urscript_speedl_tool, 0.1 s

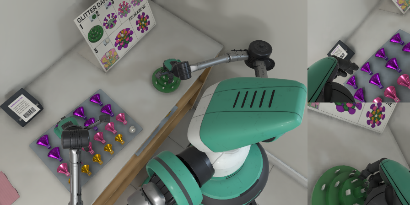R 151 1090 687, 1 100 0, -27 0 96, 36, tips 15 13 125, 17 82 126, 6 44 69, -10 40 61, -21 40 55. L -197 906 308, 6 100 -7, 59 -9 -80, 96, tips 15 12 123, 21 -106 124, 4 -106 125, -13 -107 122, -28 -104 102. Camera 1938, 7 89 44, 100 -8 0

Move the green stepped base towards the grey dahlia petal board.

speedl(in_tool([0.000, 0.003, -0.113, 0.04, -0.03, 0.01]), a=5) # right
rq_move(201) # right
set_thumb([0.000, 0.000, 0.000]) # right
set_index([0.000, 0.000, 0.000]) # right
set_middle([0.000, 0.000, -0.012]) # right
set_ring([0.000, 0.000, 0.000]) # right
set_little([-0.004, -0.002, -0.016]) # right
speedl(in_tool([0.000, 0.000, 0.000, 0.00, 0.00, 0.00]), a=5) # left
rq_move(0) # left
set_thumb([0.000, 0.000, 0.000]) # left
set_index([0.000, 0.000, 0.000]) # left
set_middle([0.000, 0.000, 0.000]) # left
set_ring([0.000, 0.000, 0.000]) # left
set_little([0.000, 0.000, 0.000]) # left
